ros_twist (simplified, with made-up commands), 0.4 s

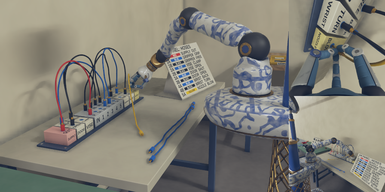R 670 -402 86, 72 -3 -69, 68 -14 72, 2, tips 0 -4 141, 11 1 145, -11 3 144. Base. Camera 110 1279 530, 27 -92 -27, -96 -27 -3

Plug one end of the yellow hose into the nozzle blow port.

twist: {linear: {x: -0.002, y: -0.003, z: -0.011}, angular: {x: 0.00, y: 0.00, z: 0.00}}
gripper: {position: 0.010}
thumb: {thumb_x: 0.000, thumb_y: 0.000, thumb_z: 0.000}
index: {index_x: 0.000, index_y: 0.000, index_z: 0.000}
middle: {middle_x: 0.000, middle_y: 0.000, middle_z: 0.000}
cmd_vel: {linear: {x: 0.000, y: 0.000}, angular: {z: 0.000}}
